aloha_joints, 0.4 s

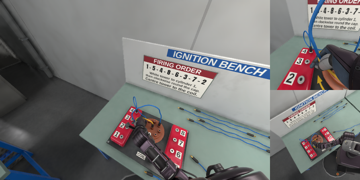R joints -5 13 -29 111 -27 -64 100, 442 -85 940, 48 39 -79, 64 -77 0, 0, tips 10 44 99, 18 24 93, 4 38 49, -9 36 47, -18 35 43. Torso joints 845. Base. Camera 120 -23 1569, 69 -15 -71, -22 -98 0
[-0.084, 0.223, -0.500, 1.940, -0.473, -1.111, 1.750, 0.00, 0.010, 0.044, 0.099, 0.018, 0.024, 0.093, 0.004, 0.038, 0.049, -0.009, 0.036, 0.047, -0.018, 0.035, 0.043, 0.845, 0.000, 0.000, 0.000]

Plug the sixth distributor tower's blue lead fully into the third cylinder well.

[-0.063, 0.220, -0.500, 1.930, -0.451, -1.129, 1.729, 0.00, 0.014, 0.053, 0.094, 0.017, 0.029, 0.096, 0.006, 0.037, 0.053, -0.009, 0.036, 0.047, -0.018, 0.035, 0.043, 0.845, 0.000, 0.000, 0.000]
